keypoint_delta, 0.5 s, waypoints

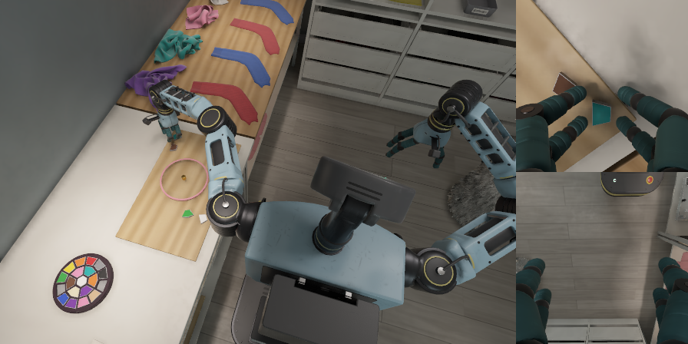R 465 700 475, 0 100 0, -96 0 28, 112, tips 19 -66 131, 19 66 131, -19 66 131, -19 -66 131. L -337 966 741, -9 99 -5, -54 0 84, 31, tips 19 23 131, 19 -23 131, -19 -23 131, -19 24 131. Base. Camera 1791, 2 86 50, 100 -2 0

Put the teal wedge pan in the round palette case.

R500500500499500500499500500 L500516501509500484491500513t500492500i500510500m500508500r500490500 B500500500
